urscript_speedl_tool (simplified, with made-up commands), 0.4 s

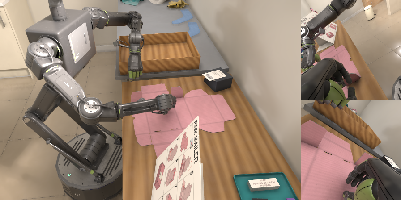R 46 822 947, 4 97 23, 18 -23 96, 15, tips 15 32 125, 21 61 125, 4 62 125, -12 62 122, -28 63 110. L -129 753 1118, -14 99 -9, -10 7 99, 1, tips 17 -35 106, 18 -59 108, 6 -44 74, -10 -40 66, -21 -39 60. Base. Camera 1639, -2 62 78, 100 3 0

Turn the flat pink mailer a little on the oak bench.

right: speedl(in_tool([0.001, 0.000, 0.000, 0.00, 0.00, 0.00]), a=5)
right: rq_move(216)
right: set_thumb([0.000, 0.000, 0.000])
right: set_index([0.000, 0.000, 0.000])
right: set_middle([0.000, 0.000, 0.000])
right: set_ring([0.000, 0.000, 0.000])
right: set_little([0.000, 0.000, 0.000])
left: speedl(in_tool([-0.107, 0.057, -0.007, -0.11, -0.29, -0.54]), a=5)
left: rq_move(253)
left: set_thumb([0.000, 0.000, 0.000])
left: set_index([0.000, 0.000, 0.000])
left: set_middle([0.000, 0.000, 0.000])
left: set_ring([0.000, 0.000, 0.000])
left: set_little([0.000, 0.000, 0.000])
set_base([0.000, 0.000, 0.000])
